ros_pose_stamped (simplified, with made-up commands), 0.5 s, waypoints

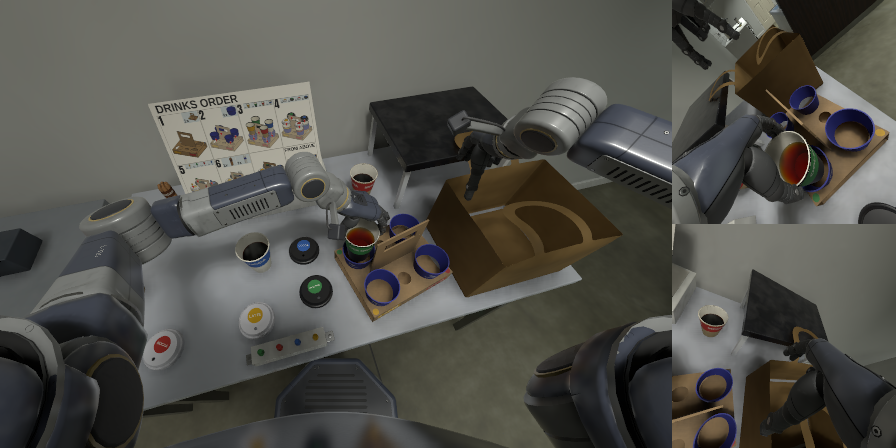R 501 -280 322, -1 0 -100, 98 -20 -1, 96, tips 15 -12 123, 23 106 124, 6 106 126, -10 40 66, -21 39 59. L 440 -64 183, 0 0 -100, -25 97 0, 78, tips 14 -1 124, 24 -94 125, 6 -94 125, -11 -43 56, -22 -42 50. Base. Head 0 56. Camera 105 -1 720, 56 0 -83, 0 -100 0
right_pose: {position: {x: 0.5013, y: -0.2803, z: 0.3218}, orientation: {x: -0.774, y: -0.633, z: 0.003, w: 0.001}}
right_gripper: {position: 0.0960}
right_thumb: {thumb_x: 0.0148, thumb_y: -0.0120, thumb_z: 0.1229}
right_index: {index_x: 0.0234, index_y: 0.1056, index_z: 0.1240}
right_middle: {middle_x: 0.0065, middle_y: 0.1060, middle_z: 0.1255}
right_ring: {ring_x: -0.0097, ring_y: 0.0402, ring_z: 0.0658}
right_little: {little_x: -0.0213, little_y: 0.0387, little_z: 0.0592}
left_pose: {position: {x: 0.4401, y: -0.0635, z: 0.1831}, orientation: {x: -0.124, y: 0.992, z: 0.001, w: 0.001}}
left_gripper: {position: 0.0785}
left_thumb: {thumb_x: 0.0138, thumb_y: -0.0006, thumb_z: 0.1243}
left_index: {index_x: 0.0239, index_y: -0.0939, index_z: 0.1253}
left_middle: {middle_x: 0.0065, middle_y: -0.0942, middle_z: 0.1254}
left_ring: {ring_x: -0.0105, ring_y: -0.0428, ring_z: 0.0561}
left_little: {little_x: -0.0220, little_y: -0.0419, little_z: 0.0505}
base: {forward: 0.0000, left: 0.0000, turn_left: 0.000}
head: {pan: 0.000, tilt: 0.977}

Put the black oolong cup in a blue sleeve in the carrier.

right_pose: {position: {x: 0.5013, y: -0.2806, z: 0.3218}, orientation: {x: -0.777, y: -0.630, z: 0.001, w: -0.002}}
right_thumb: {thumb_x: 0.0146, thumb_y: -0.0126, thumb_z: 0.1231}
right_index: {index_x: 0.0232, index_y: 0.1057, index_z: 0.1243}
right_middle: {middle_x: 0.0064, middle_y: 0.1060, middle_z: 0.1255}
right_ring: {ring_x: -0.0098, ring_y: 0.0401, ring_z: 0.0658}
right_little: {little_x: -0.0208, little_y: 0.0387, little_z: 0.0589}
left_pose: {position: {x: 0.4399, y: -0.0624, z: 0.1353}, orientation: {x: -0.124, y: 0.992, z: 0.001, w: 0.001}}
left_gripper: {position: 0.0641}
left_thumb: {thumb_x: 0.0158, thumb_y: -0.0226, thumb_z: 0.1243}
left_index: {index_x: 0.0227, index_y: -0.0826, index_z: 0.1262}
left_middle: {middle_x: 0.0066, middle_y: -0.0816, middle_z: 0.1250}
left_ring: {ring_x: -0.0103, ring_y: -0.0427, ring_z: 0.0560}
left_little: {little_x: -0.0214, little_y: -0.0415, little_z: 0.0506}
base: {forward: 0.0002, left: -0.0005, turn_left: 0.000}
